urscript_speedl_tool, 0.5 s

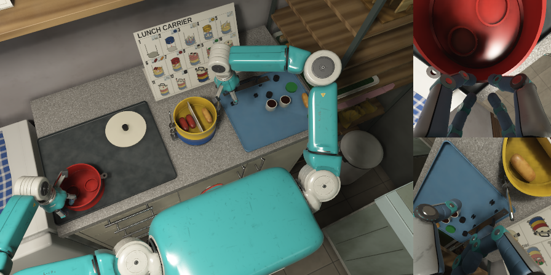R 87 944 642, 21 97 10, -37 -2 93, 77, tips 0 -45 123, -17 0 79, 0 45 123, 11 0 102. L -488 1073 262, 2 100 2, 92 -2 40, 27, tips 0 20 123, 20 0 123, 0 -21 123, -21 0 123. Base. Camera 1156, 0 90 44, 100 0 0

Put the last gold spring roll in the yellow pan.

speedl(in_tool([-0.233, -0.034, 0.056, 0.02, 0.18, 0.11]), a=5) # right
rq_move(101) # right
set_thumb([0.000, 0.000, 0.000]) # right
set_index([0.000, 0.000, 0.000]) # right
set_middle([0.000, 0.000, 0.000]) # right
set_ring([0.000, 0.000, 0.000]) # right
speedl(in_tool([0.000, 0.000, 0.000, 0.00, 0.00, 0.00]), a=5) # left
rq_move(200) # left
set_thumb([0.000, 0.000, 0.000]) # left
set_index([0.000, 0.000, 0.000]) # left
set_middle([0.000, 0.000, 0.000]) # left
set_ring([0.000, 0.000, 0.000]) # left
set_base([0.000, 0.000, 0.000])
